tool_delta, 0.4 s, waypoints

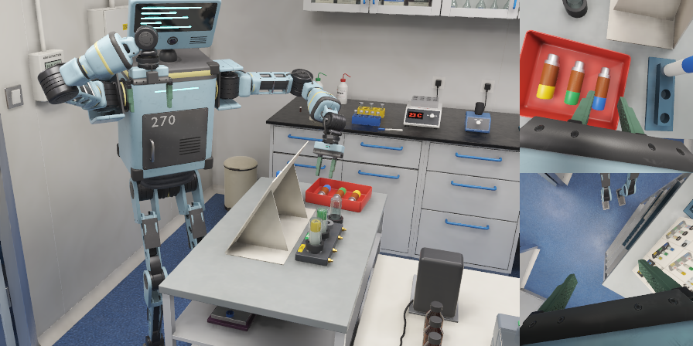R -334 408 1633, 0 100 0, 88 0 48, 110. L 263 753 1953, -17 92 -36, -90 -1 43, 42. Base. Camera 840, 1 36 93, 100 -1 0

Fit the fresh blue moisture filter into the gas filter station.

R500500500 L579595483498469508503
